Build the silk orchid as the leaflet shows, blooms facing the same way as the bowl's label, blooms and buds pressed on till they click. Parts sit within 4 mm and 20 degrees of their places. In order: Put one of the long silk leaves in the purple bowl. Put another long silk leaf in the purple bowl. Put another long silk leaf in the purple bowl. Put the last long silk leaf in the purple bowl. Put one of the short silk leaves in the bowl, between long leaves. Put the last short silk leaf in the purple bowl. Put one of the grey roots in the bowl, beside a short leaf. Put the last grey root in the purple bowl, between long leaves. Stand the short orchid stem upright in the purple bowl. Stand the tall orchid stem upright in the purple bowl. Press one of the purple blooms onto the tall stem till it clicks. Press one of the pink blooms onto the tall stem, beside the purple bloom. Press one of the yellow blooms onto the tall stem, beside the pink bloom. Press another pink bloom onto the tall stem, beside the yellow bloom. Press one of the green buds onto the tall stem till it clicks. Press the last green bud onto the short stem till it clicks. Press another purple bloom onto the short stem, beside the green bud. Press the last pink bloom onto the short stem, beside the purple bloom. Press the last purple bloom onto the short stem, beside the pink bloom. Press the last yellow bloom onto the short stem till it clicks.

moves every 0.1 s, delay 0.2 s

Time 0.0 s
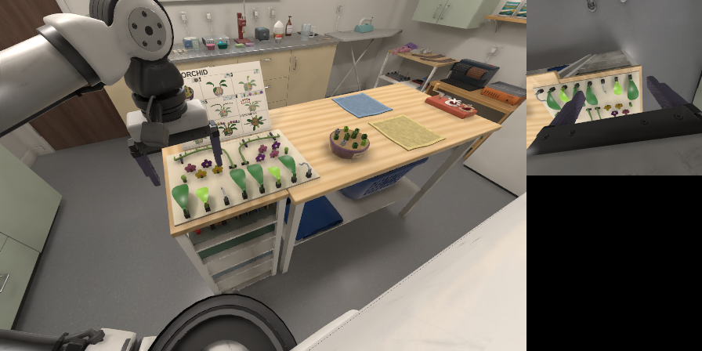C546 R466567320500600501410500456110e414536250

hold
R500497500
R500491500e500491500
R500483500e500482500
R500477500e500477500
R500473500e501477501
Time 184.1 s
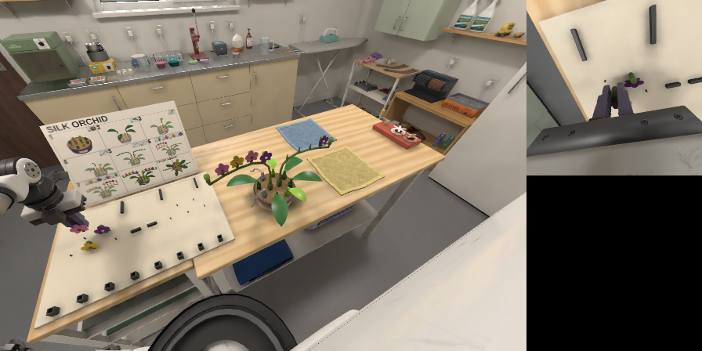C546 R371630331498600500590502544012e404572245

R557476518
R558475519
R558475519
R558475519499500500500
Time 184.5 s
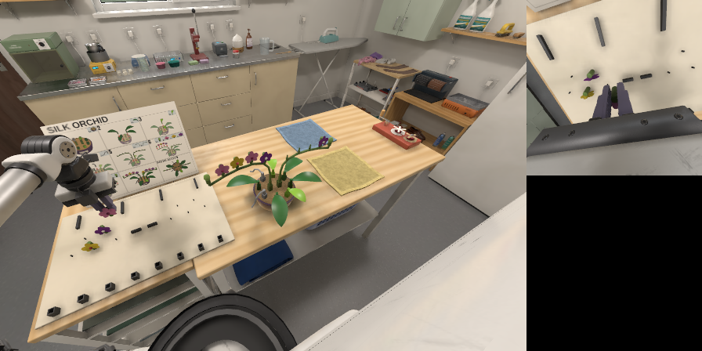C546 R392621337498600501590502544012e405565248

R557475518
R557475519
R557475518
R557475519
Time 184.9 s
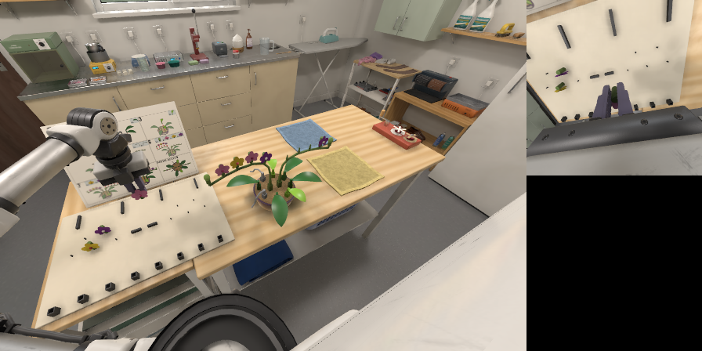C546 R417610345497600500590502544012e407558257

R557476519
R557475519e514485536
R557475518499500500500e517485537
R557475518
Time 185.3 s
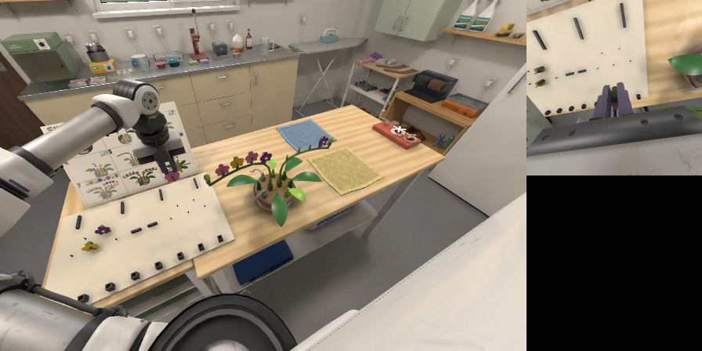C546 R445598354498600500590502544012e412550271

R557475519
R557475519
R557477519
R558481519
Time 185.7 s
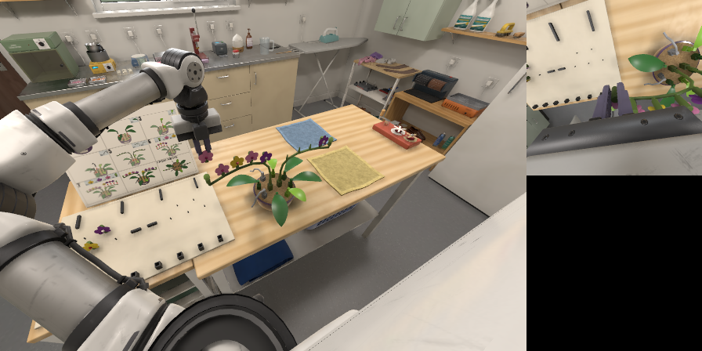C546 R467588361498600499590502544012e423542287

R560488520
R561495520
R561502520500500500500
R561506521
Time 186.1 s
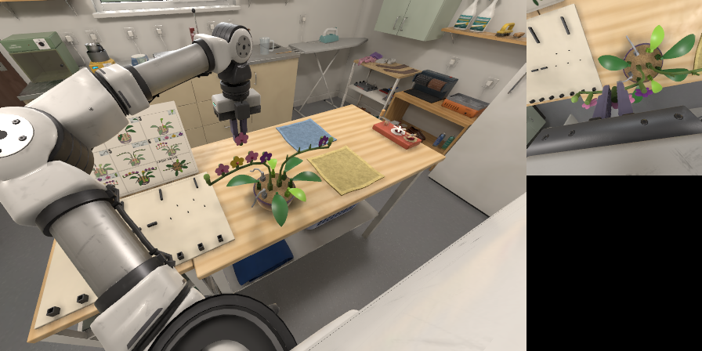C546 R497581370498600499590502544012e438537304

R561509521
R561510520
R559510519
R556510519
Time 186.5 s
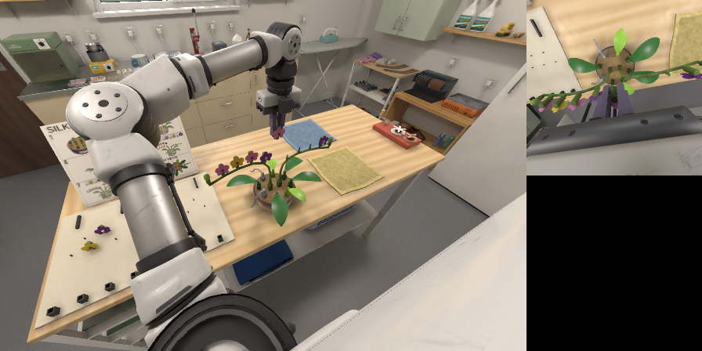C546 R523584378498600499590503544012e458538318

R544512515
R527515509
R511512505501500500500
R503506502
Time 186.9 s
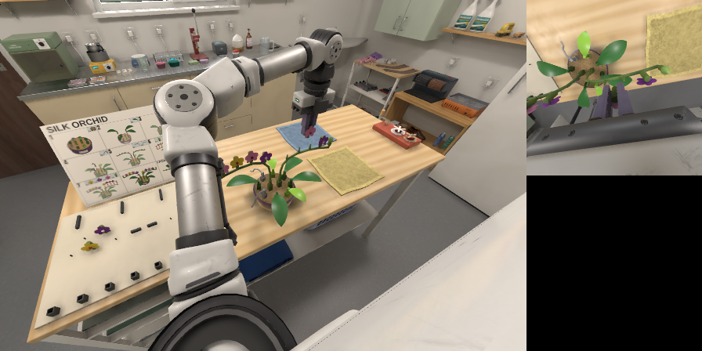C546 R543589384498600499590503544012e475542326

hold
hold
hold
R499501500
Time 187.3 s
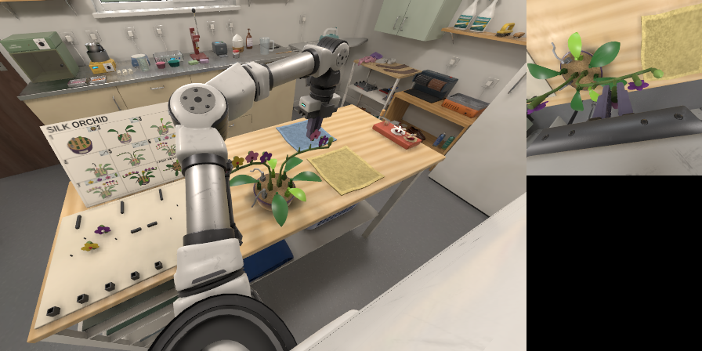C546 R544591385498600499590502544012e476542327

R499504500
R499506501499501500500
R500506501
R500505500
R500505500
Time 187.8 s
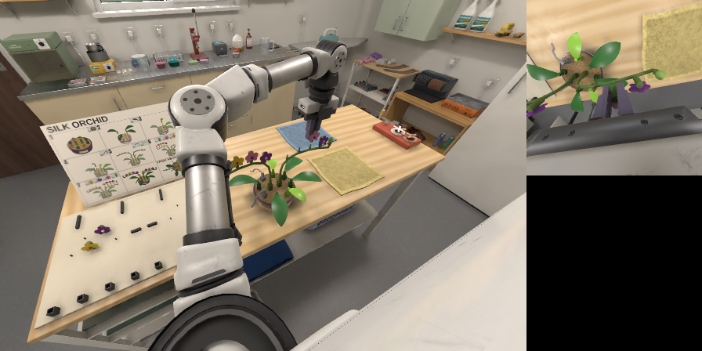C546 R543593385498600498590503543012e476544327

R499505500
R500506500
R500506500
R500506499
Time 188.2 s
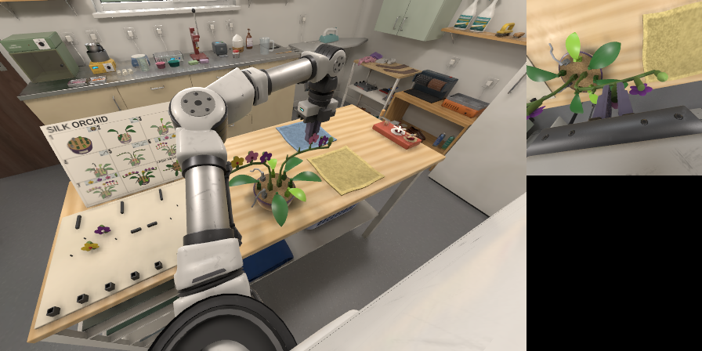C546 R543595385498600499590503543012e475545327

R500506499
R500506500
R500506500
R500505500
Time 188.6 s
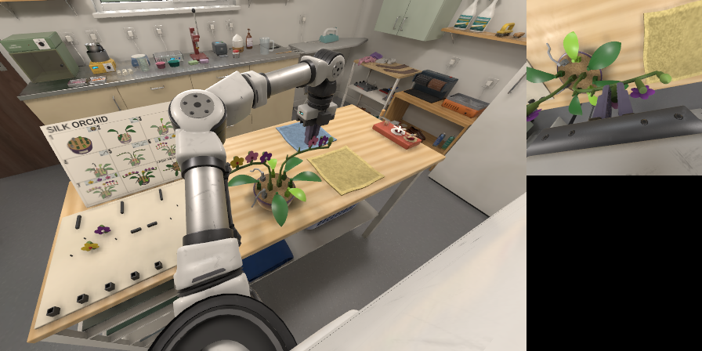C546 R543598385498600499590503543012e475546328

R499506500
R499500500
hold
hold
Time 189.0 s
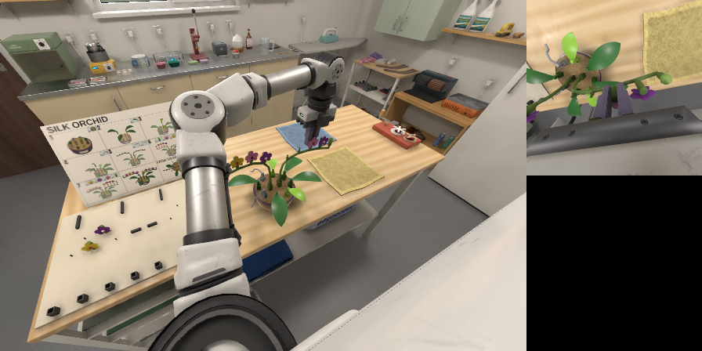C546 R543598385498600499590502543012e475546328

hold
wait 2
R499500500499500500513
hold
hold
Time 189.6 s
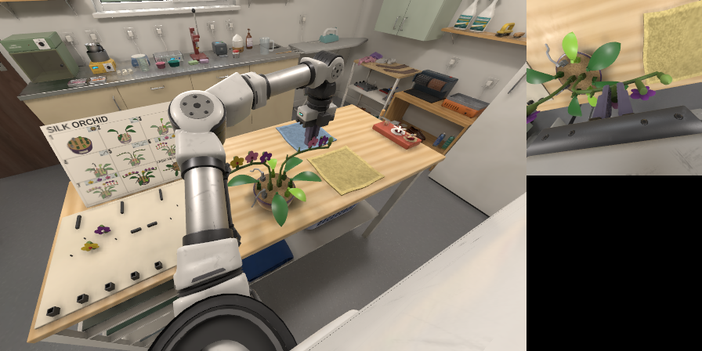C546 R543598385498600499590502543012e475546328

hold
R501494500
R501480500
R495470498
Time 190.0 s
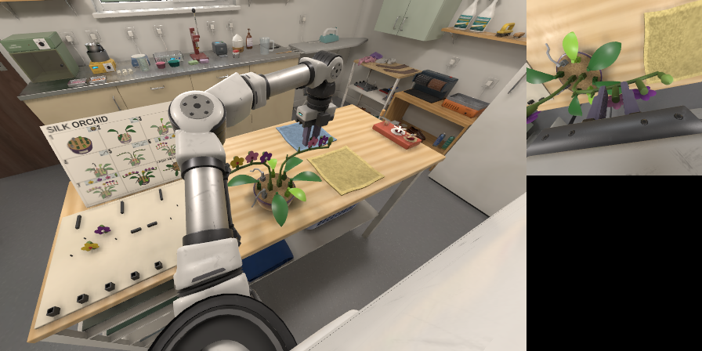C546 R543598385498600498590503543025e475546328

R485470495
R469478491
R452491485
R440500481e444506479
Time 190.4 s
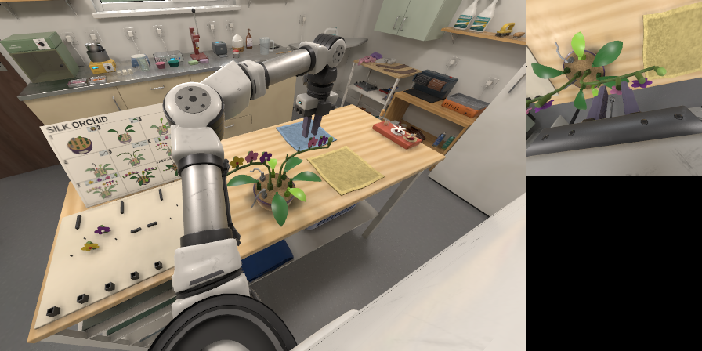C546 R539586383498600498590502543025e470540324

R435504479e441512475
R433507479e444509470
R434509479e448507465
R435513479500500500500
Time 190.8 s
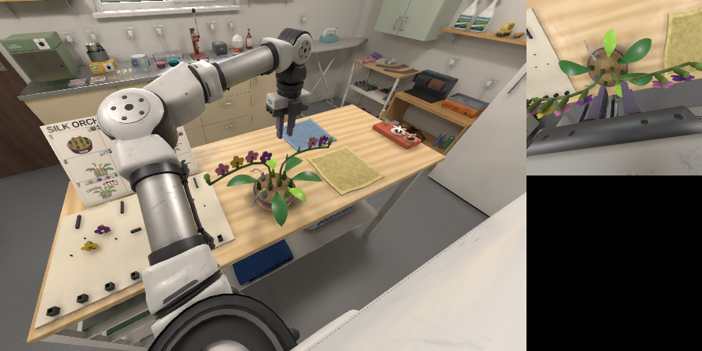C546 R509587374498600499590502543025e446542313

R436517480
R437520480
R437521480
R437521480
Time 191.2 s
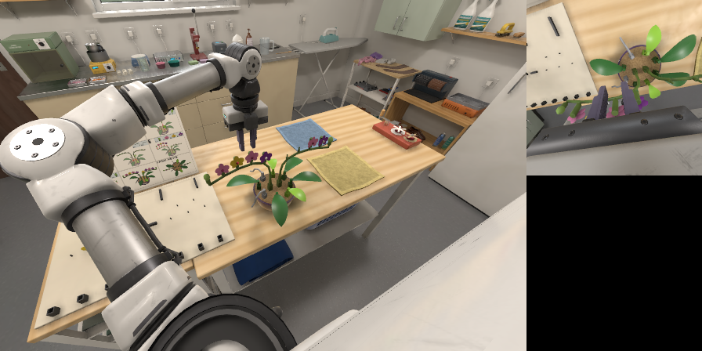C546 R481593366498600499590502543025e426547296

R437521480e474509457
R438521480500500500500
R438521480
R438521481
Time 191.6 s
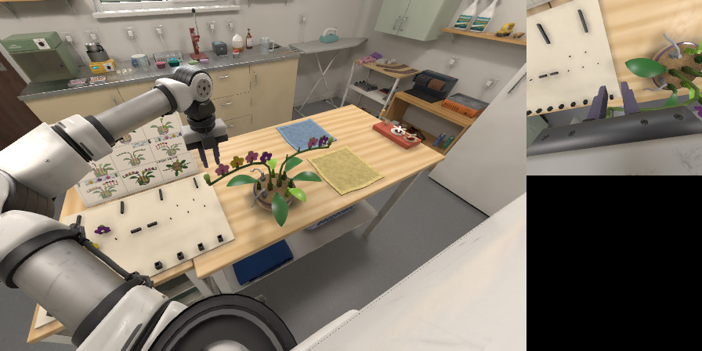C546 R453603358498600499590502543025e414552277

R437521481
R437521480500499500500
R437521481
R437521481501500500500
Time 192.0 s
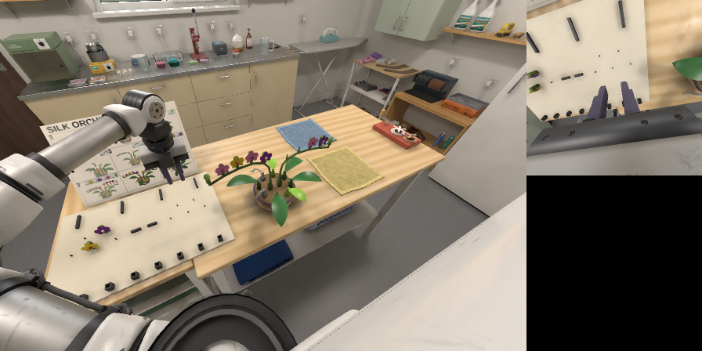C546 R426612349498600499590502544025e407558261

R438521481
R437521480
R437520481
R439521481
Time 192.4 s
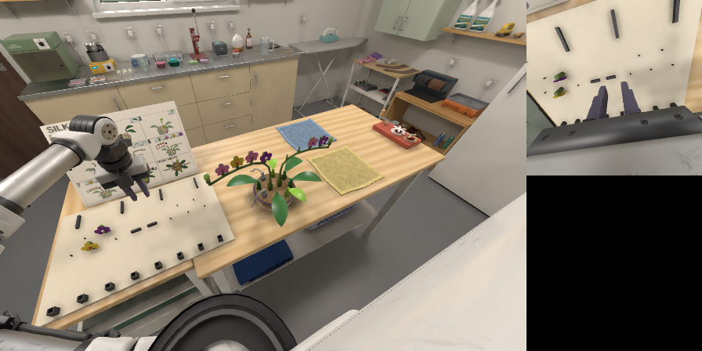C546 R399621341499600500590501544025e405564251

R441521482
R452521486
R470520492
R487516497
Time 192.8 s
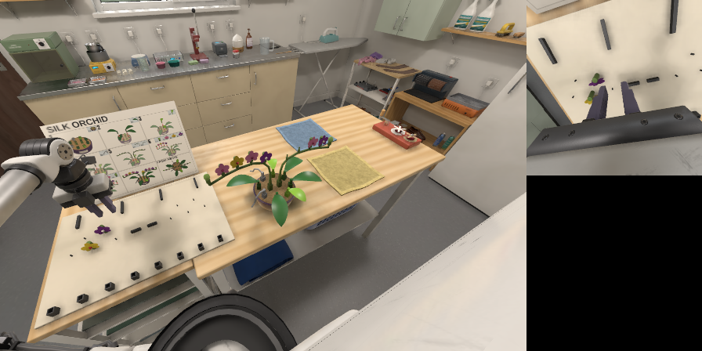C546 R374630334499600499590501544025e404570248

R496507500
hold
R501500500
R501500500
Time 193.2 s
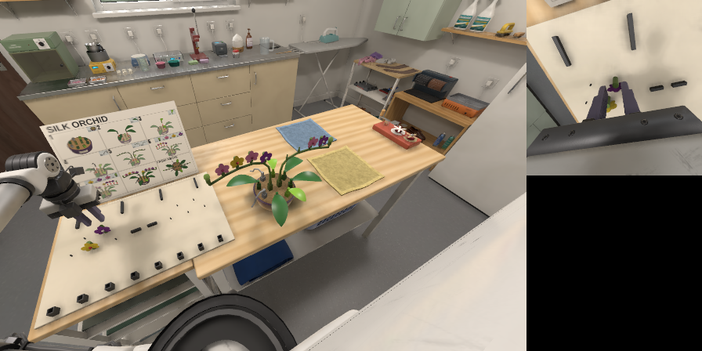C546 R370634333499600499590502544025e404572249

R500502500
R500506501501500500500
R500513501
R500520501
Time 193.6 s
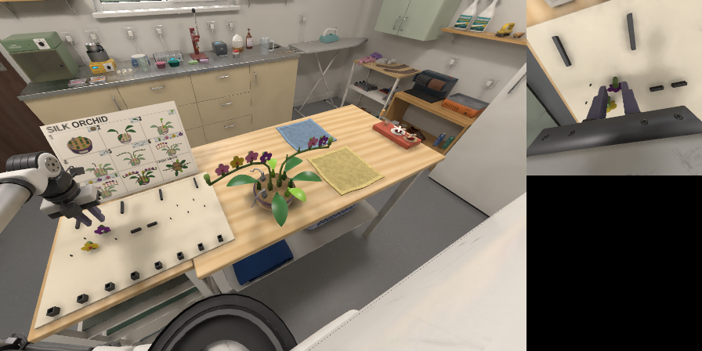C546 R370635333498600499590502544025e404573248

R500522500
R501519500
R500513500
hold
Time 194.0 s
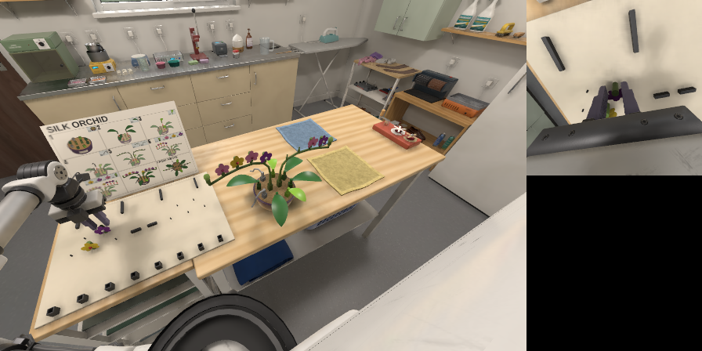C546 R371643333499600500590501544025e404577248

R500501500
hold
hold
R500500500500500501475
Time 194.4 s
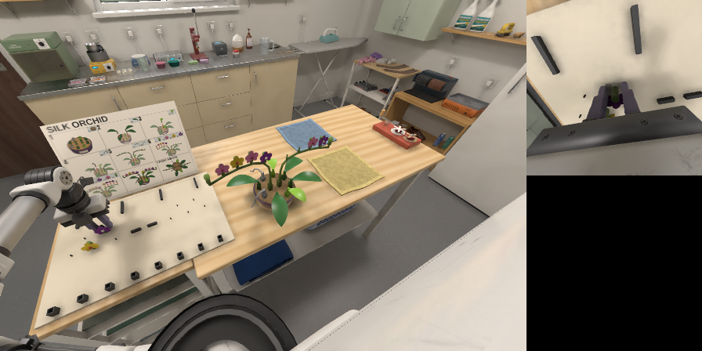C546 R371645333498600500590501544025e404578249

hold
hold
hold
hold
hold
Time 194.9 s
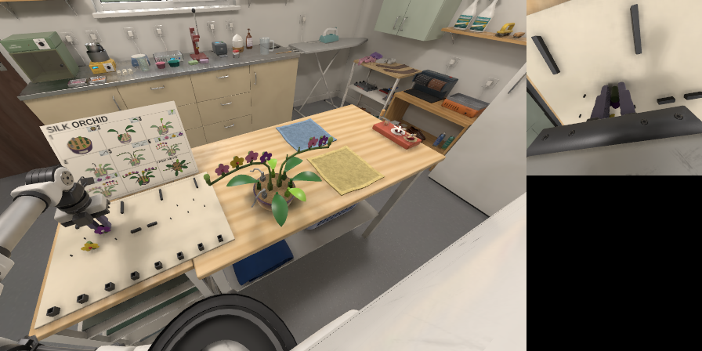C546 R371645333497600500590502544012e404578248

R500495500
R500484500
R506474502
R517470505
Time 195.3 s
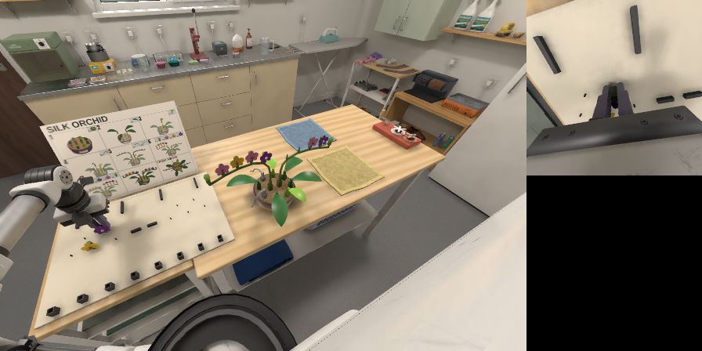C546 R371642333497600500590502544012e404576248

R532470509e501486498
R547471513e501487500
R555472516
R558472517
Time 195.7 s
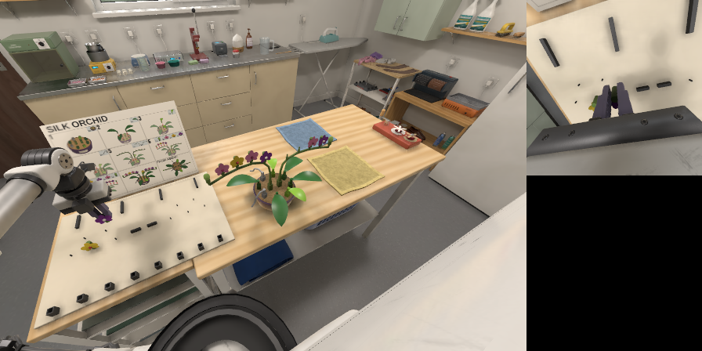C546 R387628338497600501590503544012e404570247

R559473518
R559472518
R558472517499499499500
R558472517
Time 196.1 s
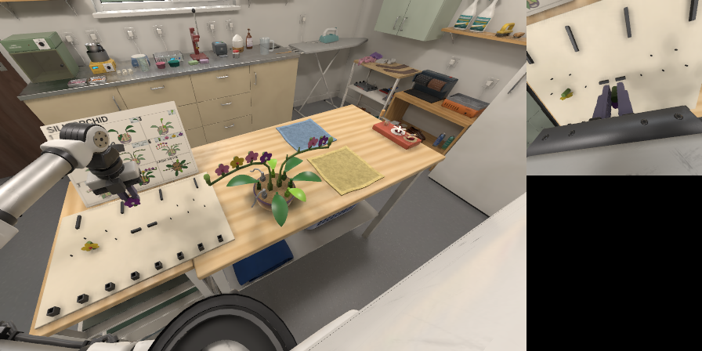C546 R412616345497600501590502544012e406562253

R558473517
R558472518
R558472518
R557472517499500500500
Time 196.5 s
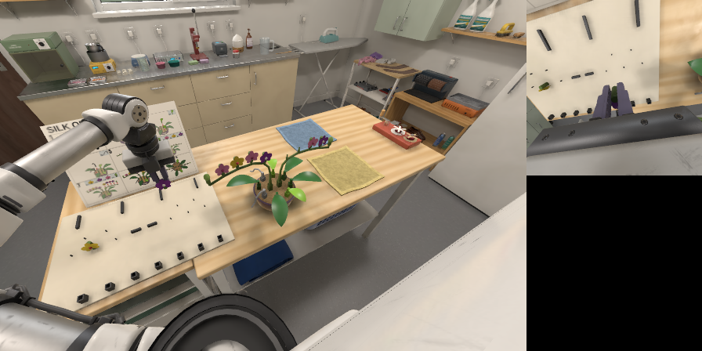C546 R437604352497600500590502544012e409554265

R557473517e518484538
R558473518
R558472518
R557472517
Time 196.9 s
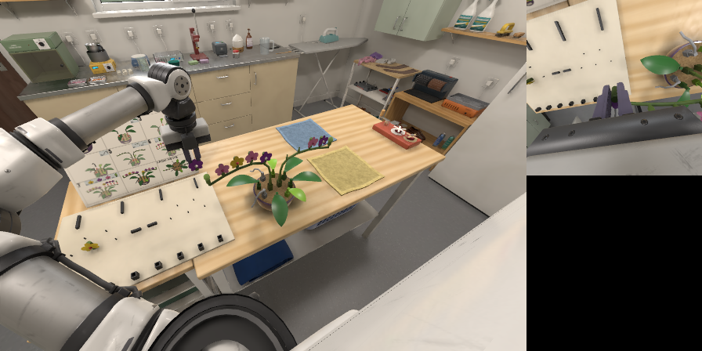C546 R459593359497600499590503544012e417546280

R558475517
R560479518500500500500
R561486519
R562495519
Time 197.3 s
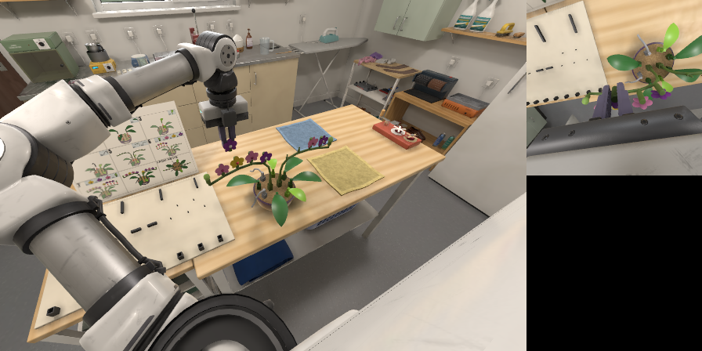C546 R489581367497600499590503544012e431538296

R563503519e539509542
R563507520e541518543
R561511519500500500500e544514537
R558512517e545508530
